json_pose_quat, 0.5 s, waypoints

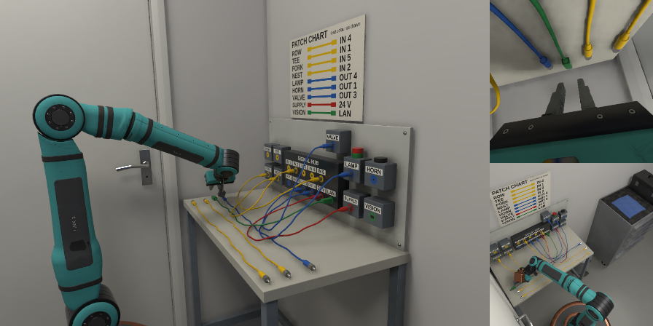R 573 223 64, 9 81 -58, -99 11 1, 25. Camera 63 -1054 406, 45 88 -18, 89 -46 -3
{"arm": {"position": [0.573, 0.223, 0.064], "rotation": [0.341, -0.591, 0.663, 0.308], "gripper": 0.025}}

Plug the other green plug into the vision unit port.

{"arm": {"position": [0.577, 0.243, 0.016], "rotation": [0.340, -0.595, 0.659, 0.311]}}
